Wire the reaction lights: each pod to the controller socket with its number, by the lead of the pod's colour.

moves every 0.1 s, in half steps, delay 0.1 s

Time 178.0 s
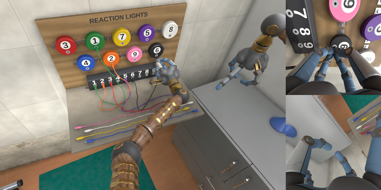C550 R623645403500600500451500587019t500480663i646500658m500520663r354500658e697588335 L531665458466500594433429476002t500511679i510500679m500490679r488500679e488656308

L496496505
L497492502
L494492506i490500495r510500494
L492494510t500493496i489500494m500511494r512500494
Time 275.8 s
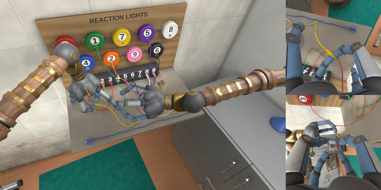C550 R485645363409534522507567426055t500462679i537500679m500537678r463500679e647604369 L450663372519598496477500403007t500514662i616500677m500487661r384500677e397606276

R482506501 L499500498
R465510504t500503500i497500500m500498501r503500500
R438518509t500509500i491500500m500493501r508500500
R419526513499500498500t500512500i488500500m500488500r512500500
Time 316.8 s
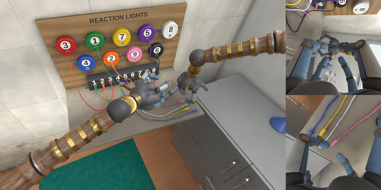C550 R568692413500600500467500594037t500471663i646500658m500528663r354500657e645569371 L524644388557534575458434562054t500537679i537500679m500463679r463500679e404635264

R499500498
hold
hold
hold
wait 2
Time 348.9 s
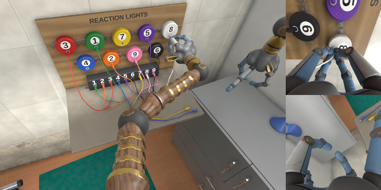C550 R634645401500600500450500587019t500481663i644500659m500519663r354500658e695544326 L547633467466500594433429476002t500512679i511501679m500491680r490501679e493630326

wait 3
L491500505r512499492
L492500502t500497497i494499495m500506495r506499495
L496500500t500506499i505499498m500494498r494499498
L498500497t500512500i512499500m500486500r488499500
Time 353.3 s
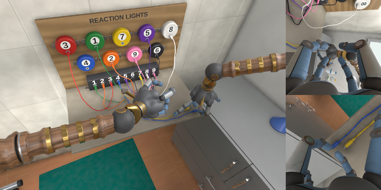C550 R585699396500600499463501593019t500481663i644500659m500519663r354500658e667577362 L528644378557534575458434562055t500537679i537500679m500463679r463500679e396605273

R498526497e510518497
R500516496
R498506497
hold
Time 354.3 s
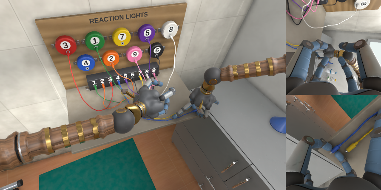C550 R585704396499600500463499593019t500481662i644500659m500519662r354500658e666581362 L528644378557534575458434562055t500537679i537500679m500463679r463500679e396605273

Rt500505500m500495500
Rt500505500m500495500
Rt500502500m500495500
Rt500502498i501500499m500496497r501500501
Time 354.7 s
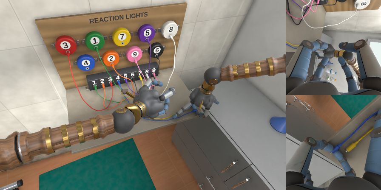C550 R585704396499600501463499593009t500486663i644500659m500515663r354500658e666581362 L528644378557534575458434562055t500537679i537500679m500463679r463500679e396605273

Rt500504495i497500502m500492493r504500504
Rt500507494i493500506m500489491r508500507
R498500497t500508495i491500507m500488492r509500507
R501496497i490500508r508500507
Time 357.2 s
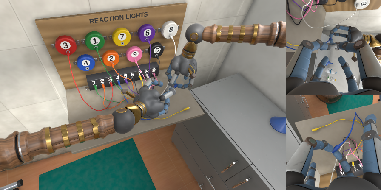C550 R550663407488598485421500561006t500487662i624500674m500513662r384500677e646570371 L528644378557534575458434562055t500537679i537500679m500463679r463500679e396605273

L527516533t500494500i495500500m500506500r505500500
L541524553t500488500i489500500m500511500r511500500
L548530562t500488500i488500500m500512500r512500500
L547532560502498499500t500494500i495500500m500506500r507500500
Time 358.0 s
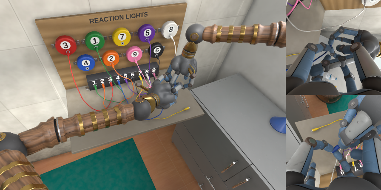C550 R550663407488598485421500561006t500487662i624500674m500513662r384500677e646570372 L543655397557534575458434562030t500525678i525500679m500476679r476500679e411615292

L503524505t500497498i494500497m500507497r507500497
L503514501t500500501i499500500m500499500r500500501
L499508498t500501501r498500501
Lm500496502
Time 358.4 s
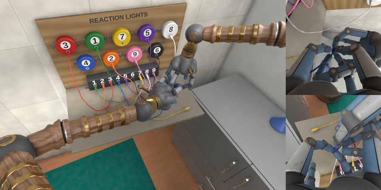C550 R550663407488598485421500561006t500487662i624500674m500513662r384500677e646570371 L544660400556534575458433561022t500522678i521500677m500481677r480500677e413620293

Li501500501
Lt500497500i499500501m500502501r502500501
L499500498t500495500i496500500m500505500r504500500
Lt500495500i495500500m500506500r505500500
Lt500495500i495500500m500506500r506500500
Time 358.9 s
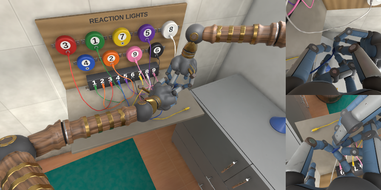C550 R550663407488598485421500561006t500487662i624500674m500513662r384500677e646570371 L544660400556534575458433561025t500522679i523500679m500478679r478500679e413620293

Lt500495500i495500500m500506500r505500500
Lt500495500i495500500m500506500r506500500
Lt500494500i495500500m500507500r506500500
Lt500494500i494500500m500507500r506500500
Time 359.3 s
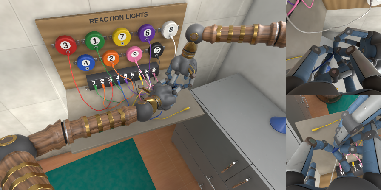C550 R550663407488598485421500561006t500487662i624500674m500513662r384500677e646570371 L545660400556534575458433561010t500514679i516500679m500485680r485500679e413620293

Lt500494500i494500500m500507499r507500499
Lt500499499i493500499m500503498r507500499
Li498500499r510500500
Lt500493497i493500496m500509496r507500496
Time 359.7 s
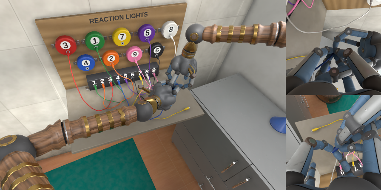C550 R550663407488598485421500561006t500487662i624500674m500513662r384500677e646570371 L544660400556534575457433561003t500511681i512500681m500488681r489500681e413620293

Lt500490495i488500493m500514493r511500491
Lt500488494i483500490m500518491r514500488
hold
L500502500t500489494r513500492
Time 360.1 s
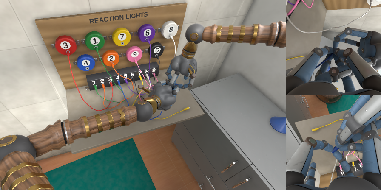C550 R550664407488598485421500561006t500487662i624500674m500513662r384500677e646570371 L544660400556534575457433561000t500510680i513500681m500490681r492500679e413620293

hold
L500502500
hold
hold
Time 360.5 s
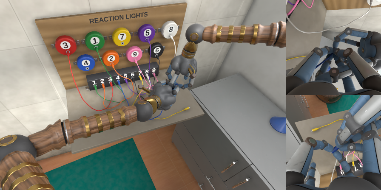C550 R550663407488598485421500561006t500487662i624500674m499513662r384500677e646570371 L545660400556534575457433561000t500509680i513500681m500490681r492500679e413620293

Rt500505496i504500497m501491494
Rt500502499i502500499m500497498
Rt500499500i501500500m500501500
Rt500499500m500501500
Rt500498499m501502499
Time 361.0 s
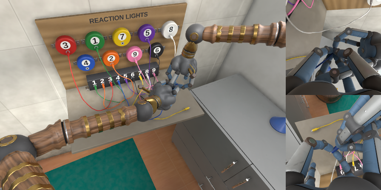C550 R550663407488598485421500561008t500486663i624500674m499514663r384500677e646570371 L545660400556534575457433561000t500510680i513500681m500490681r492500679e414620293

Rt500497499i499500500m501502499
Rt500495500i507500495m501505500r490500495
Ri515500490r483500491
Ri516500489r479500487
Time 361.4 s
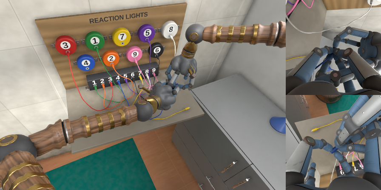C550 R550663407488598485421500561015t500483662i624500674m500517662r382500676e646570371 L545660400556534575458433561000t500510680i513500681m500490681r492500679e414620293

Ri513500490r481500487
R499500498i508500493r487500490
R502496503i508500493r492500493
R509490511i509500492
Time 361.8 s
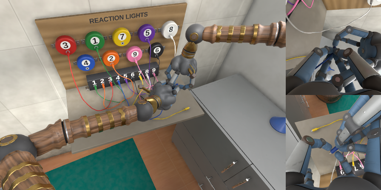C550 R550663407489598485421500561020t500480663i638500665m500520663r358500661e646570371 L545660400556534575458434561000t500510680i513500681m500490681r492500679e414620293

R519474524r495500496
R528458535r497500497e526488489
R535440540i505500495e525474487
R541432541502504499500r495500496 L495502496500498500500
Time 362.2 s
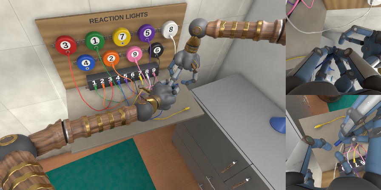C550 R553659412488598485421500561020t500480663i642500661m500520663r358500661e647568371 L545660400556534575458434561000t500510680i513500681m500490681r492500679e414620293

R550442529502510496500r495500496 L480502493498494501500
R558462512505518492500 L461502489495490503500
R569482499507526489500e555466467 L433504482493482504500
R574494488509530488500 L414504477493474504500
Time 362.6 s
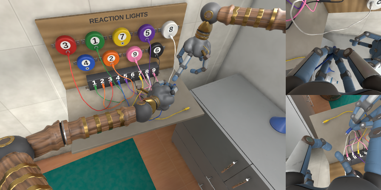C550 R565646420490599488426500567020t500480663i643500661m500520663r355500659e653561367 L540660399553536577456434561000t500510680i513500681m500490681r492500679e412619291

R577500484511532487500 L401506475493470504500
R572500488510530489500 L399506474494468506500
R557500490508524490500e546484468 L397508475496468505500
R540502493506518494500e532486476 L397508475498468504500
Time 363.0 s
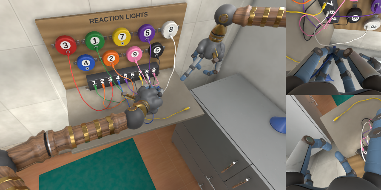C550 R582645418497600497443500582020t500480663i643500661m500520663r354500658e664552359 L520661394534541584446435553000t500510680i513500681m500490681r492500679e404619280

R520502495502510496500 L395510476499466503500
L395510476504466502500
L398508477507466503500
L397508475508466502500
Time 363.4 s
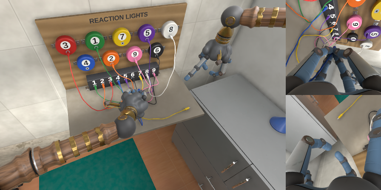C550 R588645417499600500451500587020t500480663i643500661m500520663r354500658e667549356 L497663390512542590436434539000t500510680i513500681m500490681r492500679e399624267

L399510474510468501500
L397508475513468502500
L397510475514470501500
L396510478516470500500
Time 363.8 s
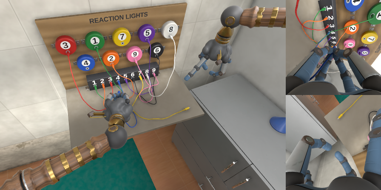C550 R588645417500600500451500587020t500480663i643500661m500520663r354500658e667549356 L474664385490535593429432518000t500510680i513500681m500490681r492500679e398632252

L400510485517472501500
L409510496518476503500
L427508522518484503500
L446506551518490503500
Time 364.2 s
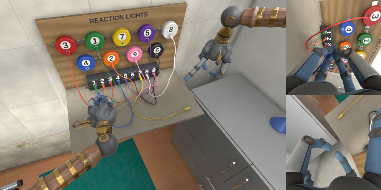C550 R588645417500600500451500587020t500480663i643500661m500520663r354500658e667549357 L452666382471524593428430495000t500510680i513500681m500490681r492500679e400640238

L459504571516496504500
L464502584515500505500
L466502588515500505500
L470502586515500505500
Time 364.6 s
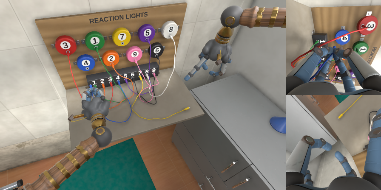C550 R588645417500600500451500587020t500480663i643500661m500520663r354500658e667549357 L441666397467512594431430484000t500510680i513500681m500490681r492500679e404645245

L472502577512500505500
L474502569509500504500
L481500553507500503500
L488500538
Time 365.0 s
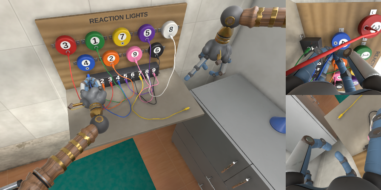C550 R588645417500600500451500587020t500480663i643500661m500520663r354500658e667549357 L435666415466502594433429477000t500510680i513500681m500490681r492500679e410648256

L493500520
L497500507502502499500
L497500499
hold
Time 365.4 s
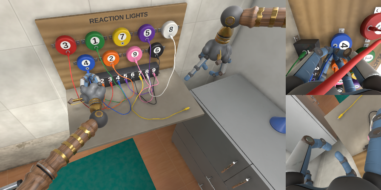C550 R588645417500600500451500587020t500480663i643500661m500520663r354500658e667549356 L433666421466500594434429477000t500510680i513500681m500490681r492500679e411647260

hold
L500500500
L499500503
L497500507
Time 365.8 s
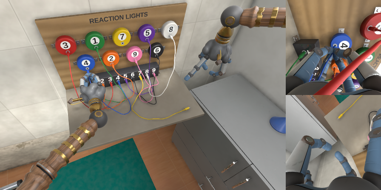C550 R588645417500600500451500587020t500480663i643500661m500520663r354500658e667549356 L433666421467500594433429477000t500510680i513500681m500490681r492500679e411647260

L497500507e504492530
L497500507
L495498508
L494494506
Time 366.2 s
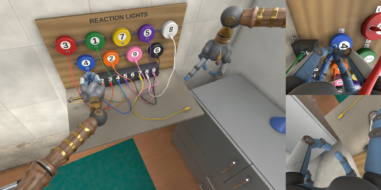C550 R588645417500600500451500587020t500480663i643500661m500520663r354500658e667549356 L433666423467500594433429477000t500510680i513500681m500490681r492500679e411647263

L495492503
L494492506
L492494510
L489496513
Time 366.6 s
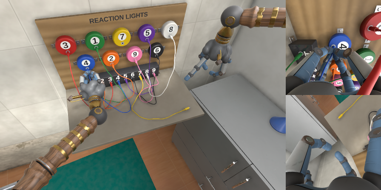C550 R588645417500600500451500587020t500480663i643500661m500520663r354500658e667549356 L433664424467500594433429477000t500509680i513500681m500490681r492500679e411646263

L486498515
L487500517
L489500513
hold
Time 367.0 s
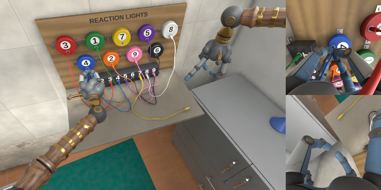C550 R588645417500600500451500587020t500480663i643500661m500520663r354500658e667549357 L432664426467500594433429477000t500509680i513500680m500490681r492500679e411645265

L489502513
hold
hold
R493514492 L492502510t500491495i486500492m500514491r510500493
R486530485 L492502507t500501497i496500495m500503495r500500497
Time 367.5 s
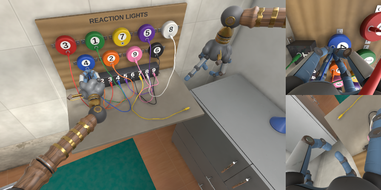C550 R588645417500600500451500587020t500480663i643500661m500520663r354500658e666549357 L432664426467500594433429477000t500509680i513500680m500490681r492500679e411645265

R476556475500502500500 L495502503t500513501i507500498m500491498r488500500
R471576466e503538510 L499500498t500516501i511500499m501487499r485500501
R466586458502502499500e500542512 L501500495t500512501i512500501m501485501r485500502
R465588453502502499500e495546515 L503498489t500500499i503500501m501496501r496500501
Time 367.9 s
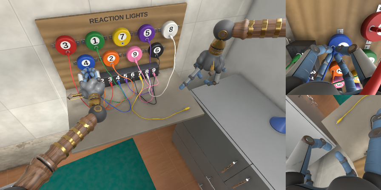C550 R584657413500600499452500587020t500480663i643500661m500520663r354500658e665555359 L432664427467500594433429477017t500520680i517500678m500484678r484500678e411645265

R464590452500502500500e493554516 L502498485t500501499i504500500m500496500r496500500
R464590456500504500500e495558515 L504500479t500507499i507500500m500493500r492500500
R469588463e492560514 L509502464t500514500i514500500m500486500r486500500
R476580472e494554510 L516500453t500512500m500487500r487500500
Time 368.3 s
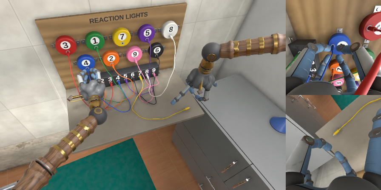C550 R575679402500600500454501589020t500480663i643500661m500520663r354500658e660564364 L433663423467500594433429477035t500528679i527500678m500473678r473500679e411646263

R487566482 L527494440i508500500
R495548491 L537482429
R500526496 L548472427e497504479
R499510498 L555464432500502500500e496498489
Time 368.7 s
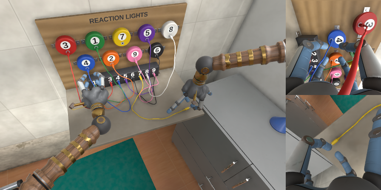C550 R573692400500600500454501589020t500480663i643500661m500520663r354500658e657573367 L439662411467500594433429477055t500537679i536500678m500463678r463500679e409648254

L565466441497508499500e492492495
L574472452496516498500e489484502
L581480461495526499500
R498500497 L591484469496534500500
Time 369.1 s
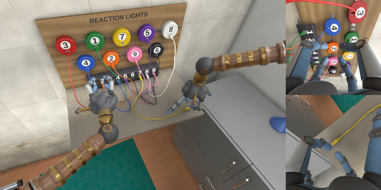C550 R573693400500600500454500589020t500480663i643500661m500520663r354500658e657574367 L456654397475503597431429484055t500537679i537500678m500463678r462500679e406646248

L593486473500538500500
L593488473502538499500
L593488473502536499500
L592488475501536502500
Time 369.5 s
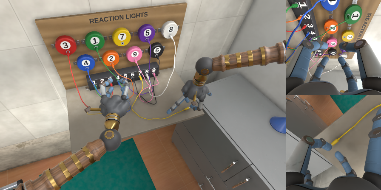C550 R573693400500600500454500589020t500480663i643500661m500520663r354500658e657574367 L477651392501504600429429504055t500537679i537500678m500463679r462500679e401640246

L588488476495534503500
L583488476487530505500
L579488476482528509500
L577486477478528511500
